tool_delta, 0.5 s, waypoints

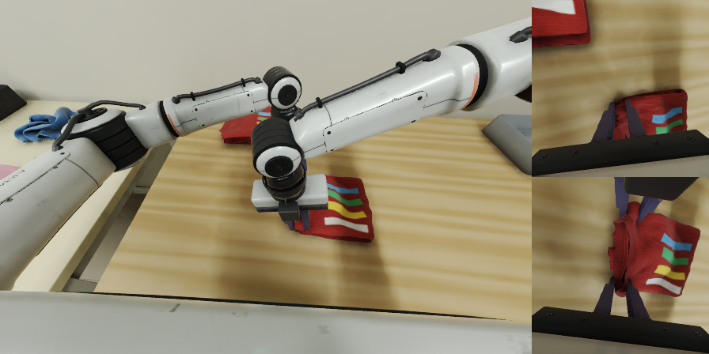R 80 416 174, 26 97 0, 96 -26 -8, 23. L 94 416 320, 26 97 -4, 96 -26 -8, 23. Base. Head 3 53. Camera 435, 0 80 61, 100 0 0

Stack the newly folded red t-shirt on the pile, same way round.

R500500500501500500481 L500500500500501500482 B500500500 E500499
